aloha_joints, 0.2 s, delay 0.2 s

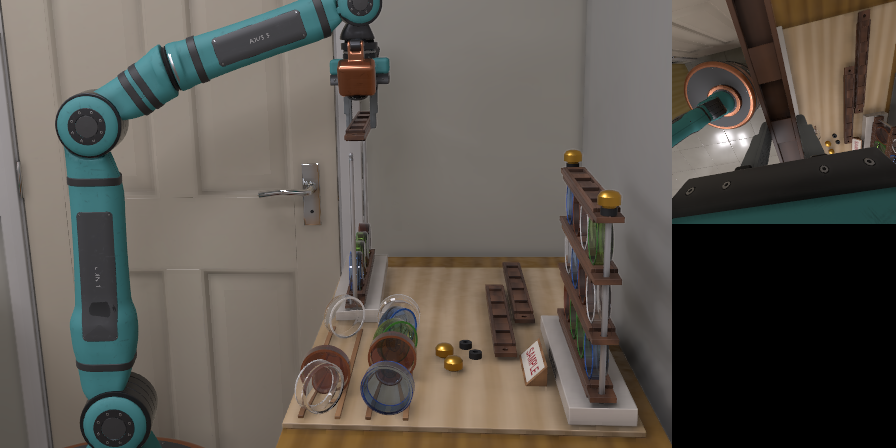R joints -23 -4 77 0 107 100, 534 200 355, 0 0 -100, 97 23 0, 35. Camera 1047 -1423 560, -32 92 -23, 95 33 -3
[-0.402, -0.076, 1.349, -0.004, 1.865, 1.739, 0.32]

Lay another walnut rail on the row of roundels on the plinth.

[-0.407, -0.092, 1.383, -0.002, 1.852, 1.744, 0.01]
